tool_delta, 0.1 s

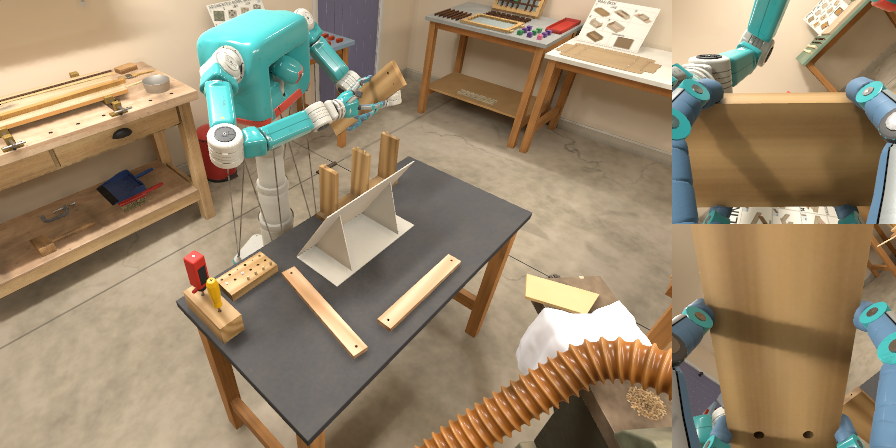R 108 575 1308, 74 0 67, -1 100 1, 109, tips 0 -62 124, 60 0 124, 0 60 124, -61 0 124. L 57 663 1386, -74 0 -67, -67 0 74, 110, tips 0 60 124, 58 0 124, 0 -64 125, -63 0 124. Base. Camera 1033, 0 65 76, 100 -1 0

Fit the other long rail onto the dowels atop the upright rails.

R500500500500500500485t500531498i454498492m499456493r547498492 L500500500500500500484t500457494i439500481m500563489r563500486 B500500500
